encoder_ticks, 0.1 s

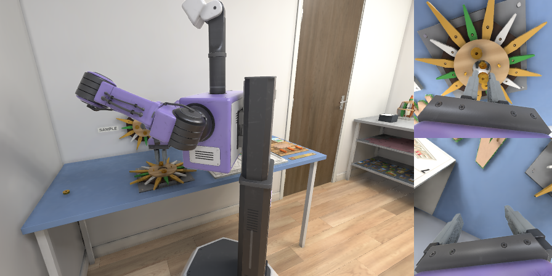R joints 105 82 68 126 -62 -100 77, 400 -319 77, 0 0 -100, 4 100 0, 94. L joints 114 11 64 114 -55 -73 42, 349 -26 69, 1 0 -100, 96 30 1, 23. Torso joints 628. Base. Camera -176 722 455, 34 -89 -29, -94 -35 -2
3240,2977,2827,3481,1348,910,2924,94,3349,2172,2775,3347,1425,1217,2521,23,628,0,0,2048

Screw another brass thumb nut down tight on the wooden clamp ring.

3241,2975,2827,3480,1349,910,2925,94,3370,2109,2779,3366,1424,1255,2642,0,628,0,0,2048
